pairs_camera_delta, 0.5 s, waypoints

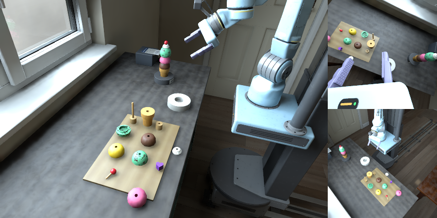R 88 -243 796, -83 44 35, -20 -82 54, 72. Camera 1398, 6 -80 -60

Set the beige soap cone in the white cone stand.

position x=-104 y=+137 z=+91 rotation rx=-8.5 ry=+10.3 rz=-16.8
